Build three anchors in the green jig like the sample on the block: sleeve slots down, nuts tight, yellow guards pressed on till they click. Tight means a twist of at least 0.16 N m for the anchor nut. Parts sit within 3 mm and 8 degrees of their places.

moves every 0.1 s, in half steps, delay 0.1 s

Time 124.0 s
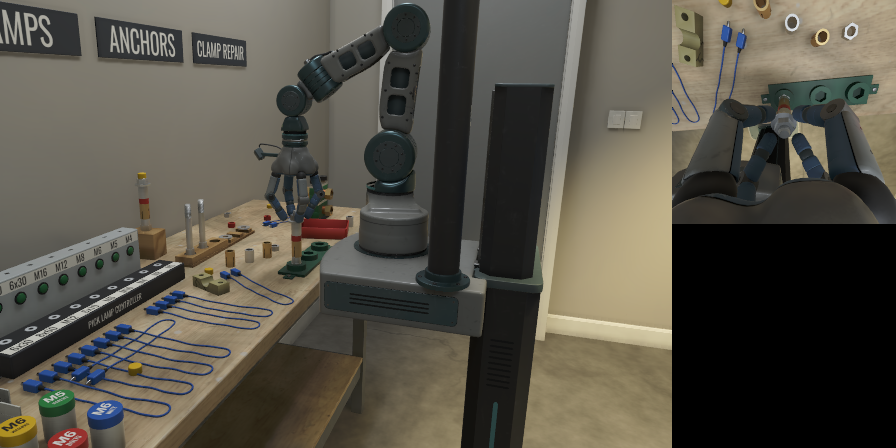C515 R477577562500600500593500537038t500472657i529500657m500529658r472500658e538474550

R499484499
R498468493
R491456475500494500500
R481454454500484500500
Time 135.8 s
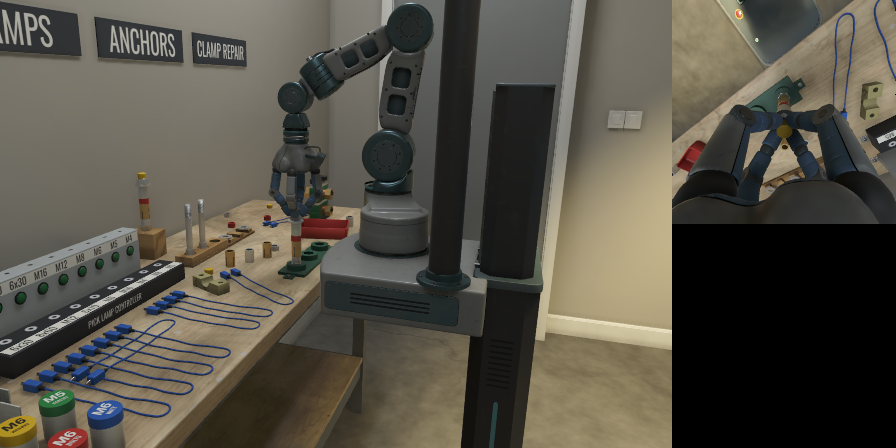C515 R478575562500600500401500514013t500484656i517500656m500517656r484500656e539474550

R501492499
R500490500
R500492500
hold
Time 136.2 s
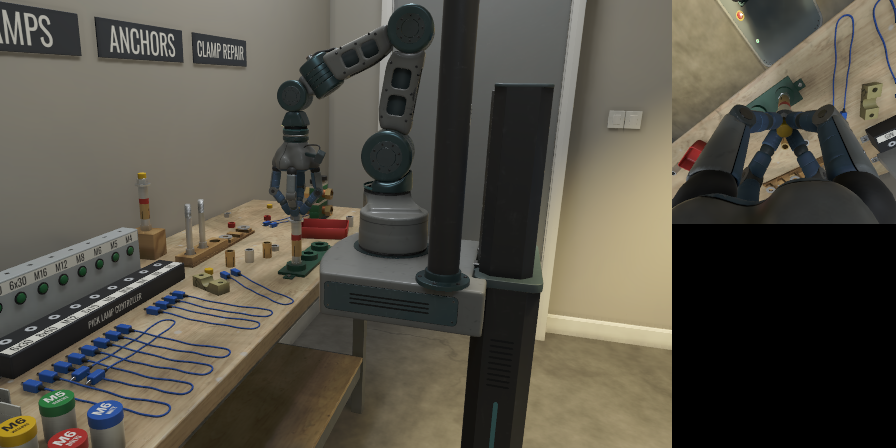C515 R478574562500600500401500514013t500484656i517500656m500517656r484500656e540474549

hold
R500500500
R500504500t500517490i473500483m500473483r527500483
Rt500506497i490500495m500490495r510500495
Rt500499500i501500500m500501500r499500500
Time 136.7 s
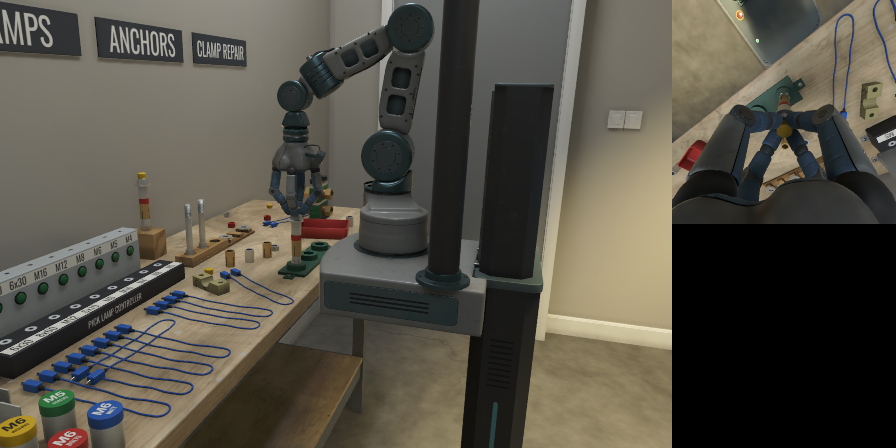C515 R478575562500600500401500514014t500484656i517500656m500517656r484500656e540474550

Rt500497500i503500500m500503500r497500500
Rt500495500i505500500m500505500r495500500
Rt500490500i510500500m500510500r490500500
Rt500490501
